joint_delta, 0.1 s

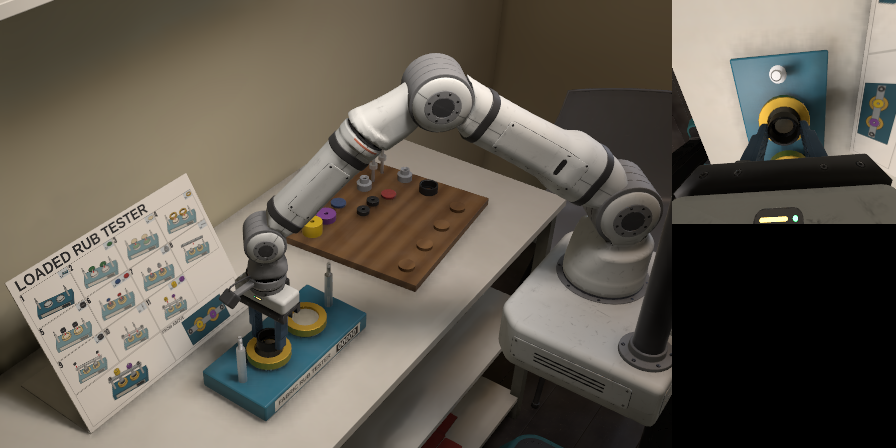R joints -42 51 88 -1 41 -47, 509 408 92, 1 0 -100, 100 0 1, 44. Torso joints 537. Base. Camera -286 1307 1203, 47 -66 -58, -81 -59 1

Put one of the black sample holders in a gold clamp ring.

R500511499500489500491 B500500500
